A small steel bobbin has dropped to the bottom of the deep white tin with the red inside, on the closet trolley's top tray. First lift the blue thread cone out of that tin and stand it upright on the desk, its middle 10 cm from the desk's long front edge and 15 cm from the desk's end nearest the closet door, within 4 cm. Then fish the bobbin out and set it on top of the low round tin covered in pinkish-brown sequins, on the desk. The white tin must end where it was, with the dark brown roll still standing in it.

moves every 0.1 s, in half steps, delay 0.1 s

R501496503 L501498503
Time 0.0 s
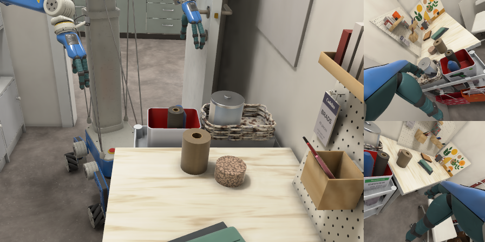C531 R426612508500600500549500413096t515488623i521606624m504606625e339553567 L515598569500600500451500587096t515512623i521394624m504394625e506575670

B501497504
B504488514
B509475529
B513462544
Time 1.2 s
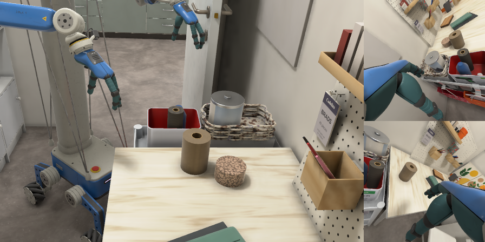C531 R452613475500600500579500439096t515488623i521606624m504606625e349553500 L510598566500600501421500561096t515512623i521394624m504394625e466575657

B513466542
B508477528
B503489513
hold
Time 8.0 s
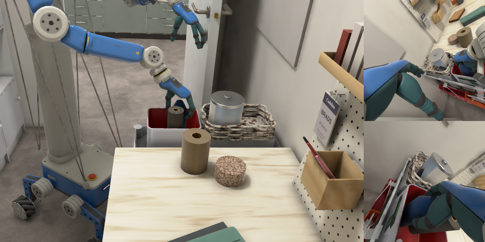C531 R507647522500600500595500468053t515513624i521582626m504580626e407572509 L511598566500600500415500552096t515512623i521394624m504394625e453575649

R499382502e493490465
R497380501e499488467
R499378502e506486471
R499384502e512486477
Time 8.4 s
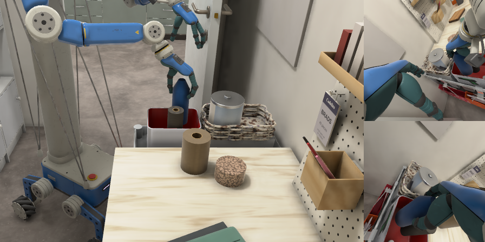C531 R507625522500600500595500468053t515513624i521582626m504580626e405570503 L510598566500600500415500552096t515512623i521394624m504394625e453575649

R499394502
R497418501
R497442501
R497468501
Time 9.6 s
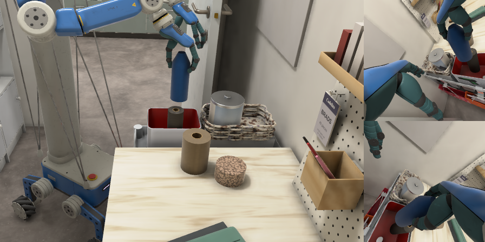C531 R505602515500600500597500474053t515513624i521582626m504580626e403566493 L511598566500600500415500552096t515512623i521394624m504394625e453575649

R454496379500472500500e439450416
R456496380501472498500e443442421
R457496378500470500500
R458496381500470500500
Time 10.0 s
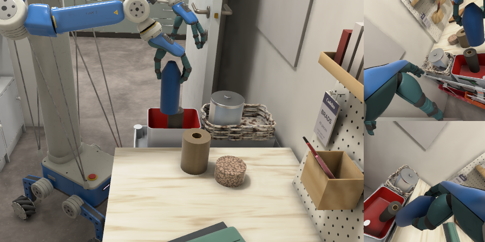C531 R497602493500600500600500492053t515513624i521582626m504580626e392557477 L510598566500600500415500552096t515512623i521394624m504394625e453575649

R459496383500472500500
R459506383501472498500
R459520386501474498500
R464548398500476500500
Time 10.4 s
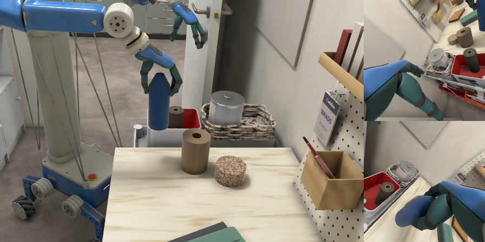C531 R490603469500600500599500511053t515513624i521582626m504580626e384546467 L510598566500600500415500552096t515512623i521394624m504394625e453575649

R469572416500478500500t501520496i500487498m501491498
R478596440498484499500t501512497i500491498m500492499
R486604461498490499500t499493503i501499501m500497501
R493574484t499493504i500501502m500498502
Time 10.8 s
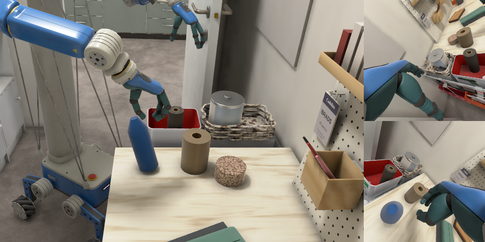C531 R484615452500600500597500525017t516536621i521566624m504571624e385545466 L510598566500600500415500552096t515512623i521394624m504394625e453575649

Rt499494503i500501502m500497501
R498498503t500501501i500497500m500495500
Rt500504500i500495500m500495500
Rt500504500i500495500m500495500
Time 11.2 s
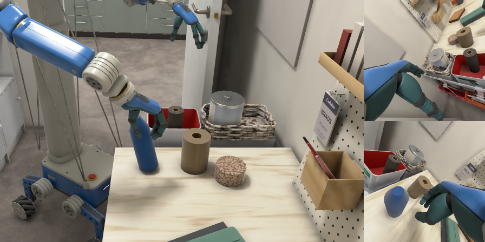C531 R483625449500600500596500527021t515530624i521565625m504566625e389549469 L510598566500600500415500552096t515512623i521394624m504394625e453575649

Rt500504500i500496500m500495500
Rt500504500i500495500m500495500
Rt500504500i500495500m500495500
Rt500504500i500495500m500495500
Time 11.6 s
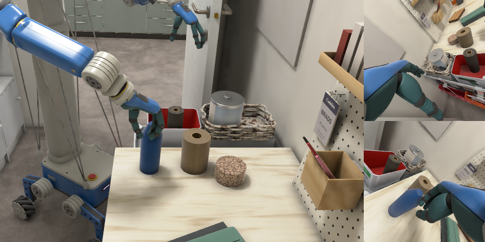C531 R483625449500600500596500527010t516535624i521560625m504560625e389549469 L510598566500600500415500552096t515512623i521394624m504394625e453575649

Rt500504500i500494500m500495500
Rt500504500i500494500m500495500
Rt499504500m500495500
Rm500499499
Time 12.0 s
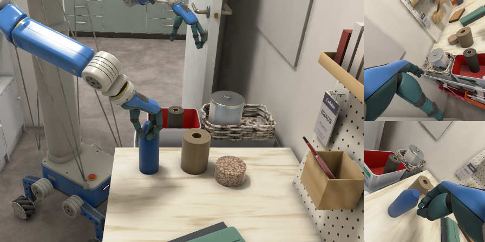C531 R483625450500600500596500527000t516539624i521553626m504554626e389549469 L510598566500600500415500552096t515512623i521394624m504394625e453575649

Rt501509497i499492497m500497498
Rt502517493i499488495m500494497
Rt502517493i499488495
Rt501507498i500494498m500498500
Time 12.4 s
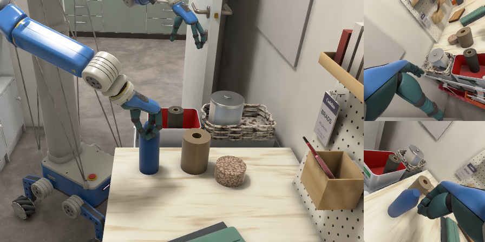C531 R483625450500600500596500527000t515543624i521551626m504550624e389549469 L510598566500600500415500552096t515512623i521394624m504394625e453575649

Rt501501500i500498499m500501501
R499496502t501500499
R499484502t500493501i500507501m500509502
R500468504t500476502i502522503m500520503
R502460513t500466501i502537501m500537501
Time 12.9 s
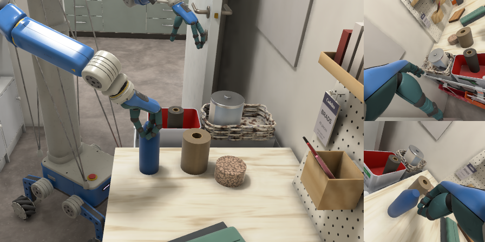C531 R483624449500600500596500527001t515539624i522554626m504555626e388549469 L510598566500600500415500552096t515512623i521394624m504394625e453575649

R502462524t500468499i499528499m500529499
R506472536i498519497m500519498
R508484545t500491499m500508499
R508494545
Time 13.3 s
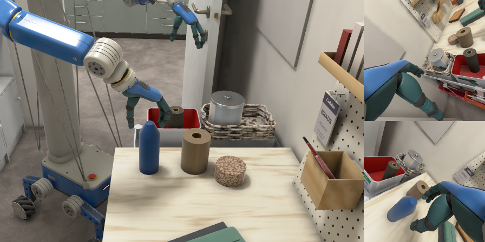C531 R484618454500600500596500527068t515505624i522588626m504588626e385547467 L510598566500600500415500552096t515512623i521394624m504394625e453575649

R506496536502500501500
R504496524
hold
hold
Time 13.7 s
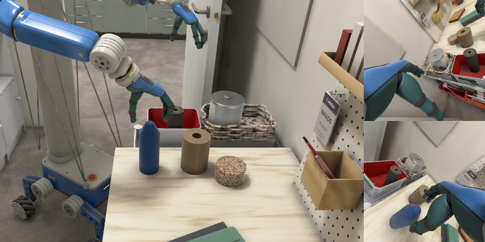C531 R485617460500600500596500527073t515503624i521591625m504590626e385547468 L510598566500600500415500552096t515512623i521394624m504394625e453575649

hold
hold
hold
R500498504
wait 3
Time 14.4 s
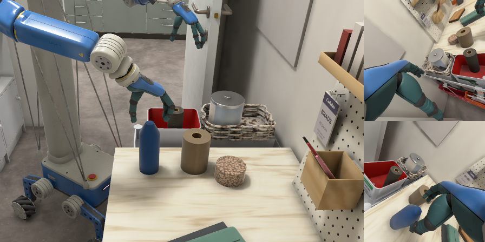C531 R485618460500600500596500527073t515503624i521591625m504590626e385547468 L510598566500600500415500552096t515512623i521394624m504394625e453575649

R499512502
R498528503
R498542503
R499546502
R499548502
